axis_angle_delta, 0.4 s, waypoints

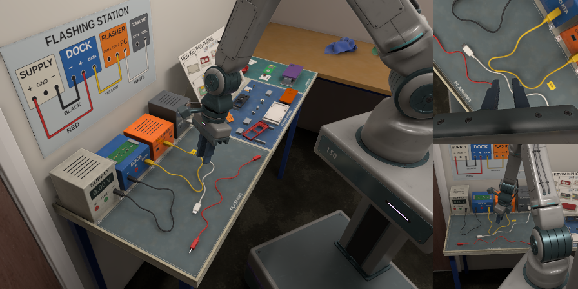R 437 -254 86, 21 4 -98, 12 -99 -1, 22. Base. Camera 720 322 666, -37 -67 -64, -89 45 5

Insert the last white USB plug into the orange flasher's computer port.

position: 3.9 6.9 -1.3; rotation: 0.00 -0.02 1.00 27.0
base: 0.0 0.0 0.0
